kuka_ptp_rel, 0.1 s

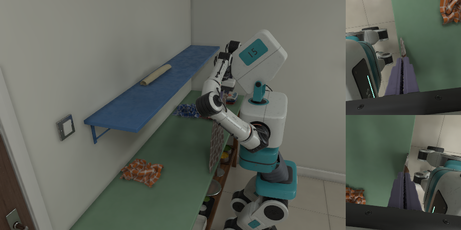R joints 138 41 -76 112 139 -112 -4, 260 -157 397, 10 0 -99, -99 0 -10, 2. L joints 139 30 -77 108 138 -107 0, 259 99 398, 10 0 -99, 99 0 10, 3. Torso joints 293. Base. Camera -15 1346 999, 34 -83 -44, -93 -36 -4

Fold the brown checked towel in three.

R: PTP_REL {A1 0.82, A2 1.01, A3 -0.16, A4 0.04, A5 0.71, A6 -0.68, A7 -0.50}
R: GRIP(5.1)
L: PTP_REL {A1 0.40, A2 -1.09, A3 0.17, A4 -0.95, A5 0.71, A6 0.05, A7 0.44}
L: GRIP(5.4)
SET_torso({t1 -2.4})
